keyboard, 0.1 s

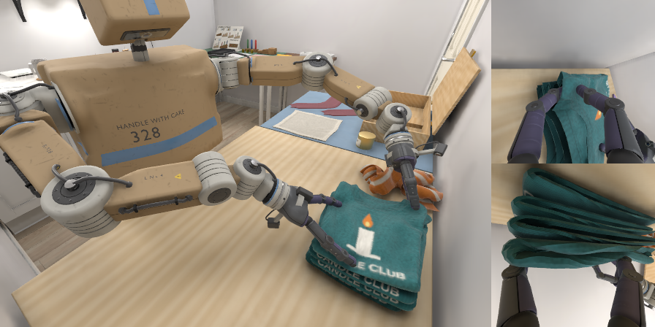R 198 388 315, 87 47 -15, 17 0 99, 126, tips 0 -74 146, 0 74 147. L 375 373 366, -8 50 -86, -52 -76 -39, 7, tips 0 13 146, 0 -11 146. Base. Camera 468, -1 57 82, 100 1 0

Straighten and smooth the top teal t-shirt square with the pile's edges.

L> r1 z13
